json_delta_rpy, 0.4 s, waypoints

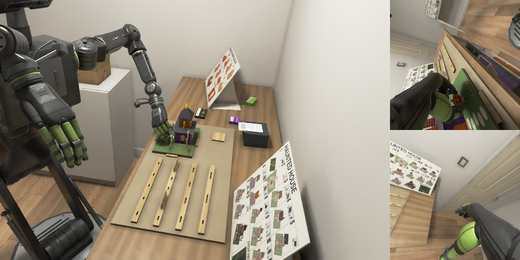R 534 -227 428, 0 0 -100, 100 0 0, 96, tips 15 -12 123, 21 106 124, 4 106 125, -13 107 122, -28 104 102. L 312 407 52, 47 23 -86, -44 90 0, 17, tips 15 -24 124, 15 -68 125, 7 -43 69, -10 -41 61, -21 -40 55. Base. Camera 1039 -524 806, -45 73 -52, 83 56 7

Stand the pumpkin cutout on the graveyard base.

{"right": {"position": {"x": 0.6, "y": -0.2, "z": -0.3}, "rotation": {"roll": 0.1, "pitch": 0.0, "yaw": 0.0}}, "left": {"position": {"x": 0.0, "y": -0.6, "z": -5.3}, "rotation": {"roll": 0.0, "pitch": 0.1, "yaw": 0.0}, "grip": 0.03, "thumb": {"thumb_x": 0.3, "thumb_y": -5.6, "thumb_z": -1.0}, "index": {"index_x": 0.6, "index_y": 5.6, "index_z": -1.0}, "middle": {"middle_x": -0.1, "middle_y": 0.0, "middle_z": 0.7}, "ring": {"ring_x": -0.1, "ring_y": -0.3, "ring_z": -0.2}, "little": {"little_x": 0.4, "little_y": 0.1, "little_z": -0.1}}, "base": {"forward": 0.0, "left": 0.2, "turn_left": 0.0}}
